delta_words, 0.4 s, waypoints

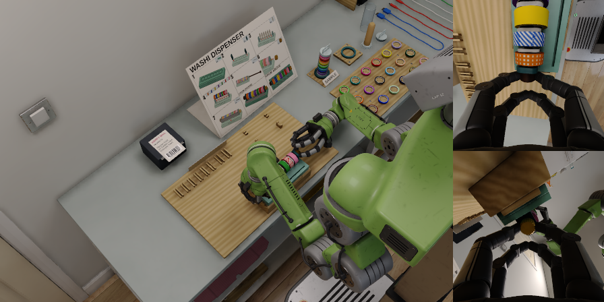R 172 1348 857, -73 0 -69, 60 -48 -63, 18, tips 17 -18 146, 18 16 146, -18 5 145, -18 -5 145. L 20 1359 700, -9 99 9, 68 13 -72, 18, tips 19 15 144, 18 -19 146, -18 -4 145, -18 5 145. Base. Camera 1462, -4 84 54, 100 5 0

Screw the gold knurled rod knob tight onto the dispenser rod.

R right 1 down 1 away 1 tipnear 2 tipright 2 close 15t501520491i498472487m500476485r500525485 L right 0 tipaway 0 close 15t500473486i499547466m500542465r500458465 B500500500
